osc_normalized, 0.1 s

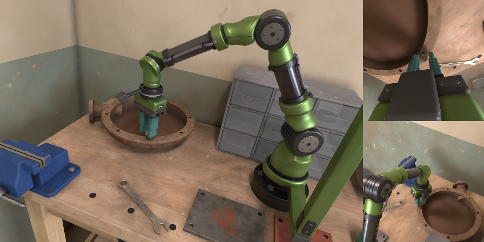R 439 60 120, 0 0 -100, -91 42 0, 29. Camera 176 658 542, 22 -84 -50, -94 -33 13

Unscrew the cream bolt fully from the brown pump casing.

[0.000, 0.000, 0.000, 0.000, 0.000, -0.332, 0.39]
